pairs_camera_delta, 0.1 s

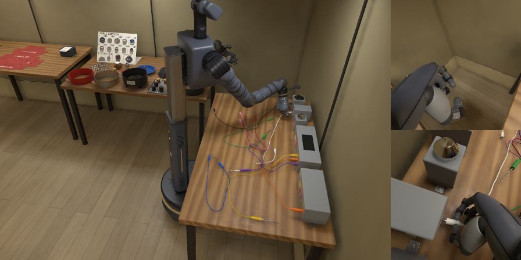R 629 -111 2052, 42 55 72, -26 84 -48, 1, tips 16 34 106, 20 55 108, 7 45 63, -10 43 56, -22 42 51. L 288 -487 2319, 24 90 36, -72 42 -55, 12, tips 17 -27 107, 17 -66 108, 6 -44 74, -10 -40 66, -21 -39 60. Base. Camera 2032, -1 -80 -60

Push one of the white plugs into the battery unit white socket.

R: position x=+4 y=+1 z=-1 rotation rx=+0.0 ry=+0.1 rz=-0.1 grip=-1 thumb thumb_x=+2 thumb_y=+7 thumb_z=-3 index index_x=+0 index_y=-8 index_z=-4 middle middle_x=+0 middle_y=+0 middle_z=+0 ring ring_x=+0 ring_y=+0 ring_z=+0 little little_x=+0 little_y=+0 little_z=+0 | L: position x=+0 y=+0 z=+0 grip=-1 index index_x=+0 index_y=+0 index_z=+0 middle middle_x=+0 middle_y=+0 middle_z=+0 ring ring_x=+0 ring_y=+0 ring_z=+0 little little_x=+0 little_y=+0 little_z=+0 | base forward=+0 left=+0 turn_left=+0.0
